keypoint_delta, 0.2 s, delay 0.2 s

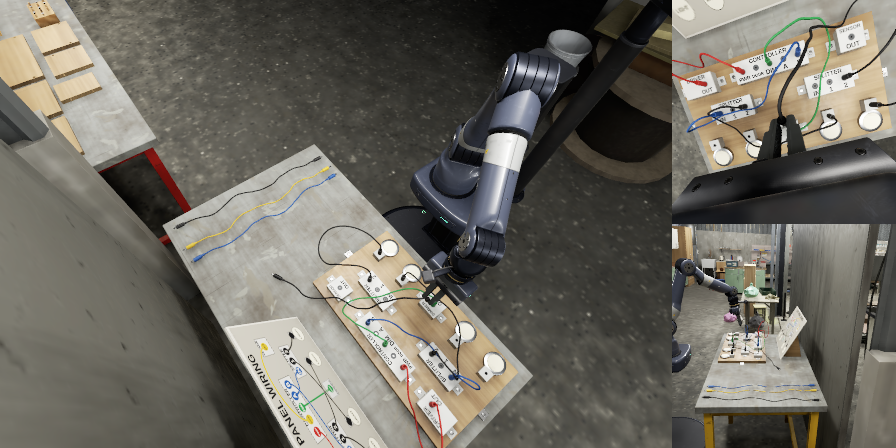R 255 818 267, -22 96 -15, -61 -2 79, 11. Base. Camera 1008, 2 87 50, 100 -3 0

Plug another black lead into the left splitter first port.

R569535409451476474464477457 B500500500
